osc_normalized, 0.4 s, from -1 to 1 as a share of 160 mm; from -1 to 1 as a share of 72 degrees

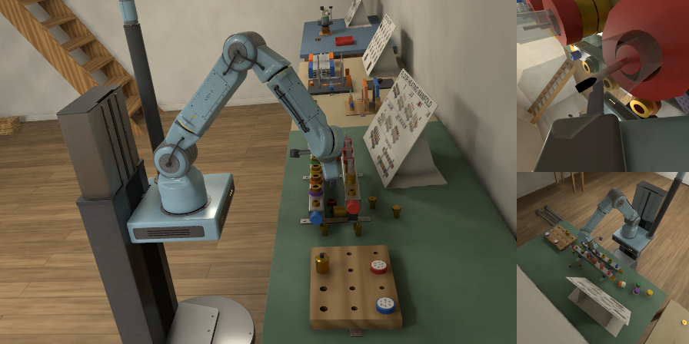R 523 17 945, -2 75 -66, 19 -64 -74, 72. Base. Camera 538 -1337 1591, -15 89 -44, 99 11 -11

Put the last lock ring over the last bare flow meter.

[-0.005, -0.027, -0.009, -0.003, -0.001, 0.000, -1.00, 0.000, 0.000, 0.000]
